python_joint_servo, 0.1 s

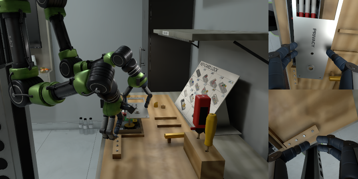R joints 31 -5 115 43 -109 100, 407 -331 93, 0 1 -100, -43 -90 -1, 14, tips 0 -16 129, 12 15 131, -12 15 131. L joints -38 13 98 -23 -79 -145, 506 -61 112, -2 0 -100, 100 -2 -2, 73, tips 0 42 145, 12 -48 147, -12 -48 147. Torso joints 719. Base. Camera 439 -1056 465, 5 96 -27, 100 -5 0
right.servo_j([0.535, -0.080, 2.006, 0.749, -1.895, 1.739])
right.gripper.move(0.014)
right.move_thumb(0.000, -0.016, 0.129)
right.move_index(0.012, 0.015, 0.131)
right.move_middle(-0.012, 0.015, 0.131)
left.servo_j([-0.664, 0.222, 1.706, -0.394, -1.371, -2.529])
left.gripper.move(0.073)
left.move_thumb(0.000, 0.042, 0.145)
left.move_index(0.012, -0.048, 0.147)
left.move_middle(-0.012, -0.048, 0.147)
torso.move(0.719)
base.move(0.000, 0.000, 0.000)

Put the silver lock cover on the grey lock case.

right.servo_j([0.535, -0.080, 2.004, 0.748, -1.894, 1.738])
right.gripper.move(0.015)
right.move_thumb(0.000, -0.016, 0.130)
right.move_index(0.012, 0.016, 0.131)
right.move_middle(-0.012, 0.015, 0.130)
left.servo_j([-0.709, 0.150, 1.788, -0.415, -1.405, -2.491])
left.gripper.move(0.058)
left.move_thumb(0.000, 0.017, 0.141)
left.move_index(0.012, -0.026, 0.145)
left.move_middle(-0.012, -0.026, 0.145)
base.move(0.000, 0.000, 0.001)
